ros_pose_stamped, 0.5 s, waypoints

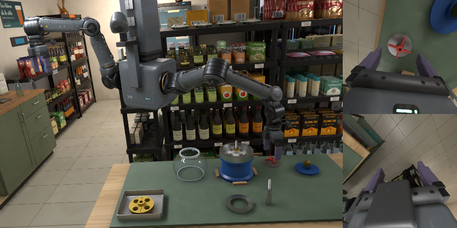R 428 -345 509, 0 0 -100, 0 -100 0, 94. L 51 744 73, 0 0 -100, 76 65 0, 94. Base. Camera 1256 967 716, -79 -51 -34, -52 85 -7
right_pose: {position: {x: 0.4285, y: -0.3455, z: 0.5088}, orientation: {x: -1.000, y: 0.000, z: -0.001, w: 0.000}}
right_gripper: {position: 0.0940}
left_pose: {position: {x: 0.0511, y: 0.7439, z: 0.0728}, orientation: {x: -0.418, y: -0.909, z: 0.001, w: 0.000}}
left_gripper: {position: 0.0940}
base: {forward: 0.0000, left: 0.0000, turn_left: 0.000}

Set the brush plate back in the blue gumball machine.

right_pose: {position: {x: 0.4283, y: -0.3452, z: 0.5087}, orientation: {x: -1.000, y: 0.000, z: -0.001, w: 0.000}}
left_pose: {position: {x: 0.0477, y: 0.7479, z: 0.0256}, orientation: {x: -0.418, y: -0.909, z: -0.001, w: 0.001}}
base: {forward: 0.0000, left: 0.0001, turn_left: 0.000}
